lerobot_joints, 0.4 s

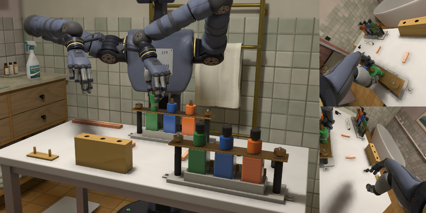R joints 135 64 -124 124 92 -53 29, 471 -212 1042, 0 0 -100, 86 51 0, 39, tips 15 20 124, 24 73 125, 6 74 126, -10 41 66, -22 39 60. L joints 128 6 -111 118 96 -92 144, 410 25 1010, 1 1 -100, -75 -66 -2, 27, tips 15 -26 124, 24 -68 126, 6 -67 125, -10 -43 56, -22 -42 51. Torso joints 644. Base. Camera 1655 211 1277, -96 -13 -24, -13 99 0
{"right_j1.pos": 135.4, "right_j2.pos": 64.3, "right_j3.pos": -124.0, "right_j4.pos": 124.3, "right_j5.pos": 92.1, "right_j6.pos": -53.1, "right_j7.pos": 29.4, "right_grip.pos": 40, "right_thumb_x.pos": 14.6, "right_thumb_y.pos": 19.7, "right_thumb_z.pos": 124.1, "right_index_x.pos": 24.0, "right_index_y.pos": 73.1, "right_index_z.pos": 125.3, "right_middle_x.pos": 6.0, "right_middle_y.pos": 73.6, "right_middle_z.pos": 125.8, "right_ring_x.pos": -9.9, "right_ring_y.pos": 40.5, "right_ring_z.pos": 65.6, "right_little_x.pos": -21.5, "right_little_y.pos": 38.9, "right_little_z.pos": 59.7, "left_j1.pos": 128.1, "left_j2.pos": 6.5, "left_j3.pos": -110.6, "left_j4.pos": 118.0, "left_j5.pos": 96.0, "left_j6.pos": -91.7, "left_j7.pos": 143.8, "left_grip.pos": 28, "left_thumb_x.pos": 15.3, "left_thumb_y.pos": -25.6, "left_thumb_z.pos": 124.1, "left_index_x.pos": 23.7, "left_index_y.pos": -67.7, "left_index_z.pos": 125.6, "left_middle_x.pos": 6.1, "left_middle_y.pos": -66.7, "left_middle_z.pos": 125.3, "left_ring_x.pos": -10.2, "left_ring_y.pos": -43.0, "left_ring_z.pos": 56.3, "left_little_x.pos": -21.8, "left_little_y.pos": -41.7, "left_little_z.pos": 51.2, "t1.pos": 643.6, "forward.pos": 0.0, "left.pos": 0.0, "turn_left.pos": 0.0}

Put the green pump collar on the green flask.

{"right_j1.pos": 135.4, "right_j2.pos": 64.2, "right_j3.pos": -124.0, "right_j4.pos": 124.2, "right_j5.pos": 92.1, "right_j6.pos": -53.0, "right_j7.pos": 29.4, "right_grip.pos": 41, "right_thumb_x.pos": 14.8, "right_thumb_y.pos": 19.8, "right_thumb_z.pos": 124.1, "right_index_x.pos": 24.0, "right_index_y.pos": 73.3, "right_index_z.pos": 125.4, "right_middle_x.pos": 6.0, "right_middle_y.pos": 74.0, "right_middle_z.pos": 125.7, "right_ring_x.pos": -9.9, "right_ring_y.pos": 40.3, "right_ring_z.pos": 65.9, "right_little_x.pos": -21.1, "right_little_y.pos": 39.1, "right_little_z.pos": 59.2, "left_j1.pos": 127.6, "left_j2.pos": 15.0, "left_j3.pos": -110.7, "left_j4.pos": 128.1, "left_j5.pos": 80.7, "left_j6.pos": -80.7, "left_j7.pos": 123.8, "left_grip.pos": 12, "left_thumb_x.pos": 17.7, "left_thumb_y.pos": -47.7, "left_thumb_z.pos": 117.6, "left_index_x.pos": 21.6, "left_index_y.pos": -53.9, "left_index_z.pos": 121.6, "left_middle_x.pos": 5.9, "left_middle_y.pos": -56.9, "left_middle_z.pos": 121.9, "left_ring_x.pos": -10.6, "left_ring_y.pos": -42.5, "left_ring_z.pos": 56.0, "left_little_x.pos": -21.4, "left_little_y.pos": -41.6, "left_little_z.pos": 51.2, "t1.pos": 643.7, "forward.pos": -0.1, "left.pos": 0.0, "turn_left.pos": 0.0}
